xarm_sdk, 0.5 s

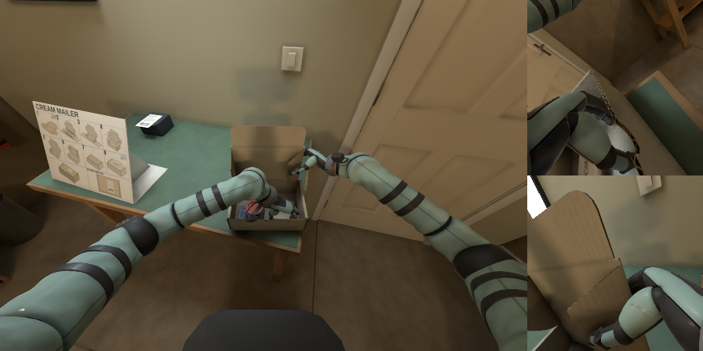R 554 -88 159, -7 90 -43, 100 8 0, 36, tips 13 3 104, 17 51 105, 4 52 105. L 436 -64 14, 0 -1 -100, 0 100 -1, 53, tips 12 -6 104, 18 -71 105, 4 -70 105. Base. Head 0 40. Camera 147 -1 556, 67 0 -74, 0 -100 0
right.set_servo_cartesian([554.0, -88.4, 159.0, 179.7, -64.5, 95.0])
right.set_gripper_position(381)
right.move_thumb(12.6, 2.7, 104.4)
right.move_index(17.3, 51.3, 105.4)
right.move_middle(3.6, 51.7, 105.3)
left.set_servo_cartesian([435.6, -64.3, 14.3, -179.5, 0.1, 179.8])
left.set_gripper_position(554)
left.move_thumb(12.4, -5.8, 103.8)
left.move_index(17.9, -71.3, 105.1)
left.move_middle(3.6, -70.5, 104.7)
base.move(0.0, 0.0, 0.0)
head.move(0.0, 40.1)

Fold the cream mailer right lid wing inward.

right.set_servo_cartesian([555.0, -88.2, 158.2, 179.7, -64.6, 94.9])
right.set_gripper_position(200)
right.move_thumb(12.9, 16.8, 103.8)
right.move_index(17.0, 40.9, 102.3)
right.move_middle(3.6, 44.9, 103.7)
left.set_servo_cartesian([435.4, -63.3, 6.1, -179.3, 0.0, 179.8])
left.set_gripper_position(539)
left.move_thumb(12.3, -7.4, 104.2)
left.move_index(18.1, -70.7, 105.3)
left.move_middle(3.4, -71.2, 105.0)
base.move(0.0, -0.2, 0.0)
